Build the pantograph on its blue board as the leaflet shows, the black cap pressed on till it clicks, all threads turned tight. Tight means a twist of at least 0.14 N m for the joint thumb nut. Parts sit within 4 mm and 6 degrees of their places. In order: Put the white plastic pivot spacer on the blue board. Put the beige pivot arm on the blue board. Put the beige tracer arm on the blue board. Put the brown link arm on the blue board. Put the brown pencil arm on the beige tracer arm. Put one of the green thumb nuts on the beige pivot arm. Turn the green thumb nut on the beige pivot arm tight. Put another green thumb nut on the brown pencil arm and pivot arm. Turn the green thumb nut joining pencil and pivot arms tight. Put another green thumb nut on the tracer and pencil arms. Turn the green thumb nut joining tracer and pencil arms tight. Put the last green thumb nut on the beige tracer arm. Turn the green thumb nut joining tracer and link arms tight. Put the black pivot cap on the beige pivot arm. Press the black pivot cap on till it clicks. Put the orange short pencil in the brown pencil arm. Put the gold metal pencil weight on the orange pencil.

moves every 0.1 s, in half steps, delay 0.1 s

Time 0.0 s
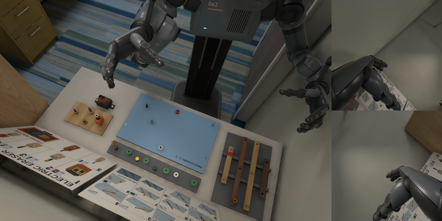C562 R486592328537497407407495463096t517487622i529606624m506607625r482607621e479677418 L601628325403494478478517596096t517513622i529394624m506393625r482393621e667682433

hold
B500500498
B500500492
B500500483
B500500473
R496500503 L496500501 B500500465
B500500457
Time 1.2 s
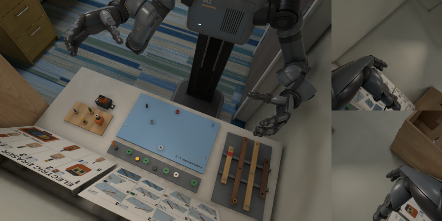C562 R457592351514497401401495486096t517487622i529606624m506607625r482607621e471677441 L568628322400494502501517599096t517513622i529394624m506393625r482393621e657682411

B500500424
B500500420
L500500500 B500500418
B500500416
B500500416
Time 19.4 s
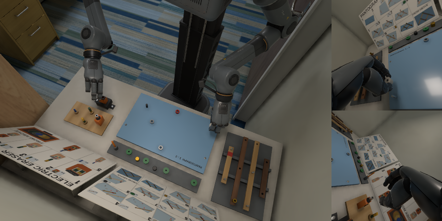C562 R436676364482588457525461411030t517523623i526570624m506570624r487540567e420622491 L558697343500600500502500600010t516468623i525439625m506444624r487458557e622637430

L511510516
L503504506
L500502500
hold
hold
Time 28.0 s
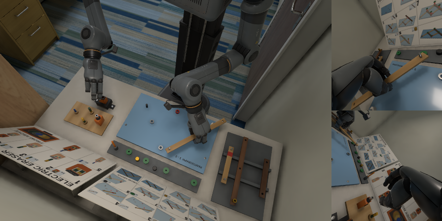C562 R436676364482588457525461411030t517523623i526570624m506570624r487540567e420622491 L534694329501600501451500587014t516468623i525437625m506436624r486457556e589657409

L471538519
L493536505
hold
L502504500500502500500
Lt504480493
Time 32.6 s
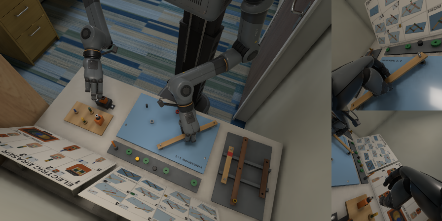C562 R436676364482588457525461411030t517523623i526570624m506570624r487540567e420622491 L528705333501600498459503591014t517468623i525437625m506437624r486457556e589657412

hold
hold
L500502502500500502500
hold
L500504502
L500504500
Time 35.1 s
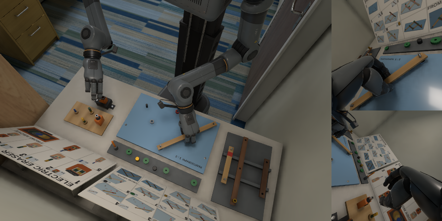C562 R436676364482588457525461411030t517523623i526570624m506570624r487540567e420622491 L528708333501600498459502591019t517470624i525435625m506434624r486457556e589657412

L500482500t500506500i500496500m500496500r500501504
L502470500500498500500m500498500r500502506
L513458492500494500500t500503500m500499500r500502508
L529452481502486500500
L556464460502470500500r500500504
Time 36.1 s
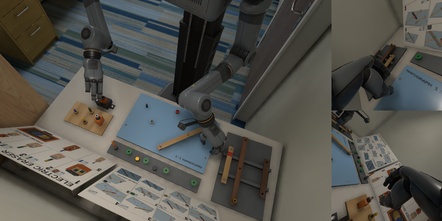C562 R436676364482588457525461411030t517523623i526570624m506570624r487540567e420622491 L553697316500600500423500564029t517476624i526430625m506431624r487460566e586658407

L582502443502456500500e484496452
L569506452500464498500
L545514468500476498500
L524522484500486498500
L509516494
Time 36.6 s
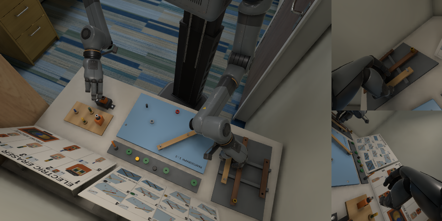C562 R436676364482588457525461411030t517523623i526570624m506570624r487540567e420622491 L570699304500600501407499536029t517476624i526430625m506431624r487460567e582657396

hold
hold
hold
L500516500t500497500i500503500m500502500
L500532500t501494499i500503499
L500536500t500498500i500502500
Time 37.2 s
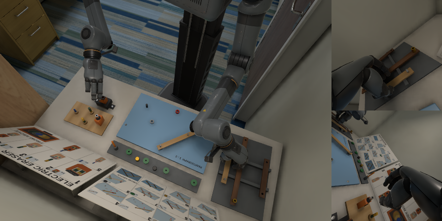C562 R436676364482588457525461411030t517523623i526570624m506570624r487540567e420622491 L571702303501600501406500534028t517476624i526431625m506431624r487460567e581657395

L500530500
L500518500
hold
hold
hold
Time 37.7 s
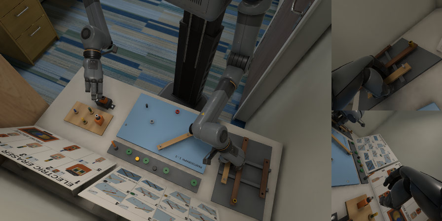C562 R436676364482588457525461411030t517523623i526570624m506570624r487540567e420622491 L571708303501600501406500535024t517473624i525433625m506433624r487460567e581657395

Lt500495500i499506500m500504500
hold
Lt500495500i499506500m500504500
Lt500500499i500501499m500505500
Lt501493498i500505498m500502499r500500499
Lt502485495i499508497m500505497r500500497
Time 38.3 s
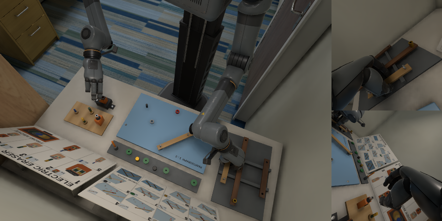C562 R436676364482588457525461411030t517523623i526570624m506570624r487540567e420622491 L571708303501600501406500535017t517471624i525437625m506437625r487460567e581657395

Lt502478493i499510497m500507496
Lt502480494r500500497
L500488500i499511497r500500497
L500464500r500500497
L484452513500506500500r500500497
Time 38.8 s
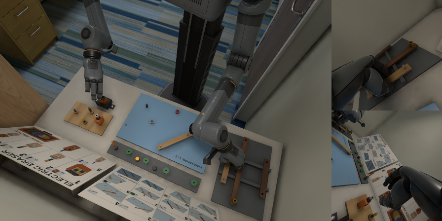C562 R436676364482588457525461411030t517523623i526570624m506570624r487540567e420622491 L571707303501600501406500535015t516469623i525438625m506437624r487460562e581657395

L457454536500514500500e510504525
L436468556500522500500r500499497e527502528
L428486565500526500500e525500530
L424498568502526500500e510502535
L424502566502526502500r500499499e500504536
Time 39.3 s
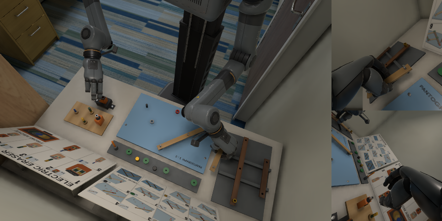C562 R436676364482588457525461411030t517523623i526570624m506570624r487540567e420622491 L559697313501600500412501548015t516469623i525438625m506437624r487459558e585657401

L422502564502526502500e507502527
L422500566500528500500e511498516
L426500565500528500500e512498510
L426502565502526502500e502500510
L424502566502526502500e492502512
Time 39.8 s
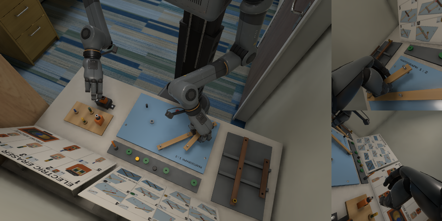C562 R436676364482588457525461411030t517523623i526570624m506570624r487540567e420622491 L538698331501600500427501569015t516469623i525438625m506437624r487458557e587658408

L422500566500526500500e488502512
L422500566500526500500e484502511
L424500564502528500500e481504507
L427504561502526502500e481504505
L433510558500524502500
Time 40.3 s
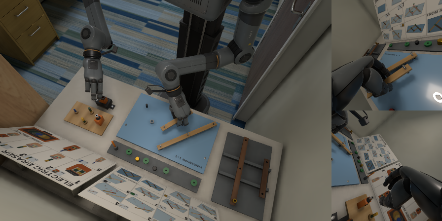C562 R436676364482588457525461411030t517523623i526570624m506570624r487540567e420622491 L517698349502600500447501585015t516469623i525438625m506437624r487458557e583658410

L451520543500518500500
L473530523
L491528508502502502500
L500514500
hold
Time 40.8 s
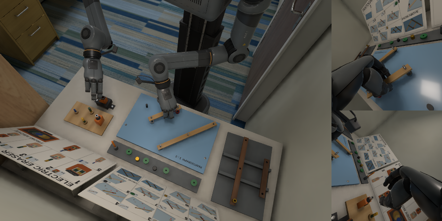C562 R436676364482588457525461411030t517523623i526570624m506570624r487540567e420622491 L506703358501600500458500591015t516469623i525438625m506437624r487458557e579659411

L502500500
hold
L500502500498500502500
L502504500495498505500
L502506500495496507500
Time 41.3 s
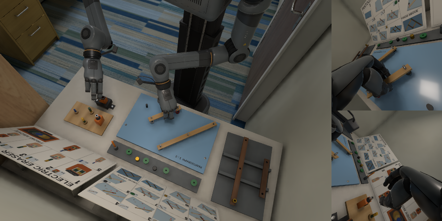C562 R436676364482588457525461411030t517523623i526570624m506570624r487540567e420622491 L506704358500600500458500591015t516469623i525438625m506437624r487458557e580659412

L502508500497498505500
L500508500
L500506500
L500504500
L500504500
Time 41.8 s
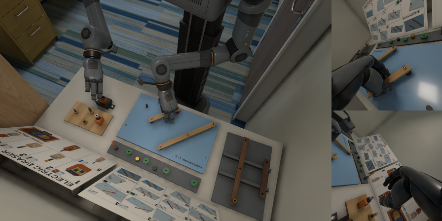C562 R436676364482588457525461411030t517523623i526570624m506570624r487540567e420622491 L506706358497600498457501590015t516469623i525438625m506437624r487458557e581658412

L500506500
L500508500
L500508500
L500508500
L500506500
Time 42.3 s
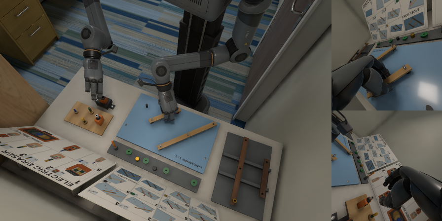C562 R436676364482588457525461411030t517523623i526570624m506570624r487540567e420622491 L506708358497600498457501590015t516469623i525438625m506437624r487458557e581658412

hold
L500500500
hold
hold
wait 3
L500500500500498500500t502490497i499506498m500504498
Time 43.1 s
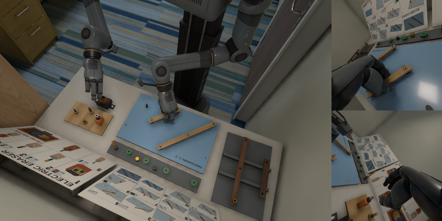C562 R436676364482588457525461411030t517523623i526570624m506570624r487540567e420622491 L506708358497600498457501590014t516469623i525438625m506437624r487458557e581658412

Lt500499500i500501500m500501500
Lt500501500i500499500m500499500
L500500500500502498500t500501500i500498500m500498500
L500498500t500501500i500498500m500498500
L500494500t500502500i500497500m500497500
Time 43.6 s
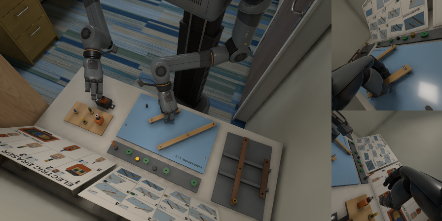C562 R436676364482588457525461411030t517523623i526570624m506570624r487540567e420622491 L506708358498600498456501590018t516471624i525436625m506436624r487458557e581659412

L500482500t500505500i501494500m500495500r500501503
L504472499m500497500r500501505
L522462486500496500500i500497500r500501505
L546460470500490500500t501501500m500499501r500501505
L574472449502482500500r500501505
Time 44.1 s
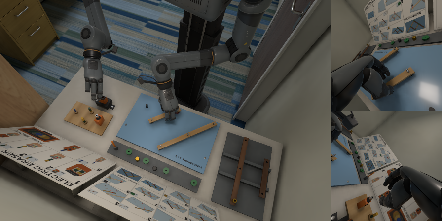C562 R436676364482588457525461411030t517523623i526570624m506570624r487540567e420622491 L508702357498600497456502590029t516476624i526430625m506431624r487459562e582658413

L598490432502478500500e544492495
L607498427500476500500e547490492
L609498426500476498500e541490493
L607498427502476498500e533490492
L607500427502476498500e529490489
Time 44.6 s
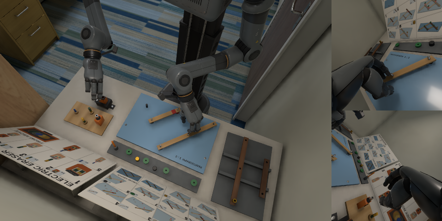C562 R436676364482588457525461411030t517523623i526570624m506570624r487540567e420622491 L533699340498600498439500579029t517476624i526430625m506430625r487460566e593656412

L607500427500476498500e526492485
L607500427500476498500e523492482
L607500427500476498500e518492477
L607498427500476498500e515492471
L607498427500476500500e512492465
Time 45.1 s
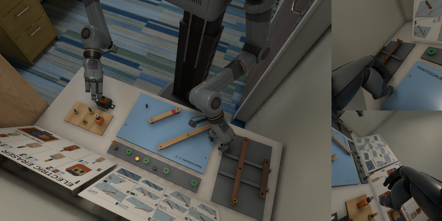C562 R436676364482588457525461411030t517523623i526570624m506570624r487540567e420622491 L562699320499600499423500563029t517476624i526430625m506430625r487460567e599654407

L607498427500476500500e511492460
L607498427500476498500e508490454
L605498427500476498500e507488448
L596500435500478498500e505486448
L584502443500482498500e502486453
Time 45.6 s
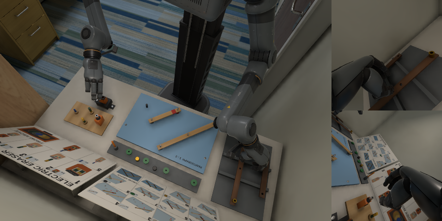C562 R436676364482588457525461411030t517523623i526570624m506570624r487540567e420622491 L591698300499600500410499544029t517476624i526430625m506430625r487460567e602651396

L560506459500486498500e500488464
L538510475500490498500
L518508489
hold
hold
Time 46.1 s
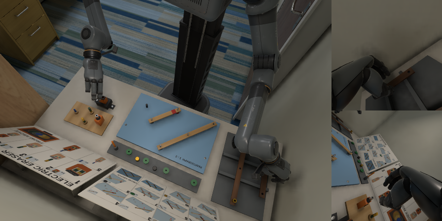C562 R436676364482588457525461411030t517523623i526570624m506570624r487540567e420622491 L606700290500600501406500533029t517476624i526430625m506430625r487460567e602649387

L498500500
L498504500t500497500i500503500m500503500
L498516500t500495499i500504499m500503499
L498530500t500498500i500502499
L498534500m500501500
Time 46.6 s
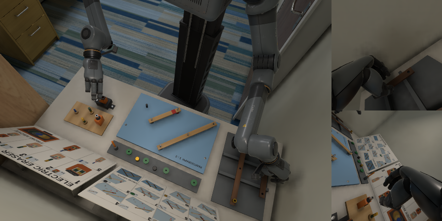C562 R436676364482588457525461411030t517523623i526570624m506570624r487540567e420622491 L606702290500600501406500534025t517474623i525432625m506432625r487460567e602649387

L498530500
L500518500
hold
hold
hold
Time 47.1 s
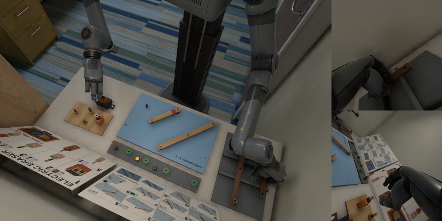C562 R436676364482588457525461411030t517523623i526570624m506570624r487540567e420622491 L606708290500600501406500534024t517473624i525433624m506433625r487460567e600649387

Lt500495500i500503500m500505500
hold
Li500503501m500506500
Lt500501500i500503501m500501500
Li500505500
Li499507499
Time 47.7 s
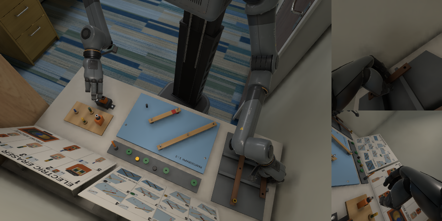C562 R436676364482588457525461411030t517523623i526570624m506570624r487540567e420622491 L606708290500600501406500534018t517471624i525436625m506437625r487460567e600649387

Lt500493499i500503499m500504499
Lt501485496i500504498m500507497r500500498
Lt502478493i499507497m500510496r500500497
Li499509497r500500497
L498486500500502500500i499510497m500510496r500500497
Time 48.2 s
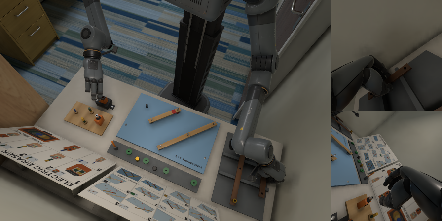C562 R436676364482588457525461411030t517523623i526570624m506570624r487540567e420622491 L606708290500600501406500534015t517470623i525438625m506439625r487460565e600649387

L496460503r500500497
L484448513500514500500r500500497
L462456529500534500500r500500497
L446474542500548500500e542494556
L441490547500552502500r500499498
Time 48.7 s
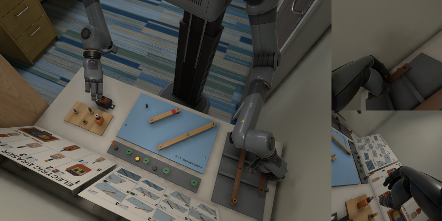C562 R436676364482588457525462411030t517523623i526570624m506570624r487540567e420622491 L602699293501600500411500545014t517469623i525438625m506438625r487460560e604649392

L441498547502554502500
L440500543500554500500
L440502543500554500500r500499498
L441502545500552502500
L441500545500552502500e537474528
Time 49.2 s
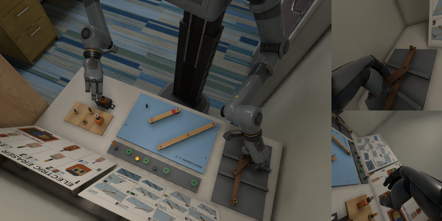C562 R436676364482588457525461411030t517523623i526570624m506570624r487540567e420622491 L586697305501600500444501583014t517469623i525438625m506438625r487459558e614646406

L441500545500554502500e540470521
L441500545502554502500e535470516
L441502545502552502500e532470511
L441502545500552500500e531470503
L441500545500554500500
